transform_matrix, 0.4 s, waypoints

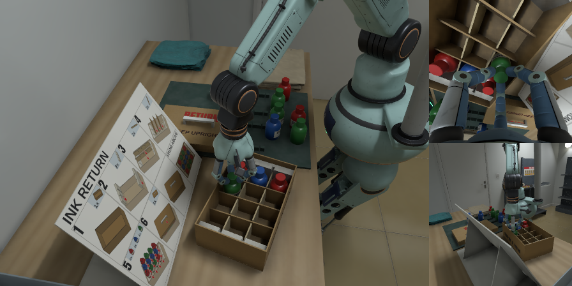R 359 395 98, -1 0 -100, 97 -24 -1, 21, tips 0 -18 146, 16 10 146, -16 10 146. Base. Camera 304 931 732, 13 -71 -69, -98 -17 -1
matrix: 0.238 0.971 -0.014 0.359 0.971 -0.238 0.004 0.395 0.001 -0.015 -1.000 0.098; gripper: 0.021; thumb: 0.000 -0.018 0.146; index: 0.016 0.010 0.146; middle: -0.016 0.010 0.146
base: 0.000 0.000 0.000

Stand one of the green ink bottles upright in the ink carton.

matrix: 0.238 0.971 -0.013 0.359 0.971 -0.238 0.006 0.395 0.003 -0.014 -1.000 0.087; gripper: 0.028; thumb: 0.000 -0.021 0.146; index: 0.019 0.012 0.146; middle: -0.019 0.012 0.146
